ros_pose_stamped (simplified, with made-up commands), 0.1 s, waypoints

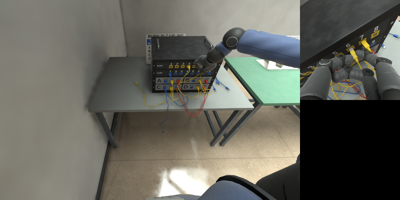R 818 -556 1067, 65 -21 -73, -62 -71 -34, 0, tips 0 -2 169, 15 24 176, -15 -24 119. Base. Head -14 46. Camera 132 -28 1571, 67 -16 -72, -24 -97 0
pose: {position: {x: 0.8178, y: -0.5563, z: 1.0673}, orientation: {x: -0.850, y: 0.378, z: -0.366, w: 0.037}}
gripper: {position: 0.0000}
thumb: {thumb_x: 0.0000, thumb_y: -0.0016, thumb_z: 0.1693}
index: {index_x: 0.0152, index_y: 0.0245, index_z: 0.1761}
middle: {middle_x: -0.0152, middle_y: -0.0245, middle_z: 0.1194}
base: {forward: 0.0000, left: 0.0000, turn_left: 0.000}
head: {pan: -0.239, tilt: 0.806}

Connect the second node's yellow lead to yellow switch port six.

pose: {position: {x: 0.8198, y: -0.5571, z: 1.0667}, orientation: {x: -0.852, y: 0.370, z: -0.370, w: 0.017}}
thumb: {thumb_x: 0.0000, thumb_y: 0.0150, thumb_z: 0.1582}
index: {index_x: 0.0152, index_y: 0.0007, index_z: 0.1672}
middle: {middle_x: -0.0152, middle_y: -0.0252, middle_z: 0.1187}
head: {pan: -0.238, tilt: 0.806}
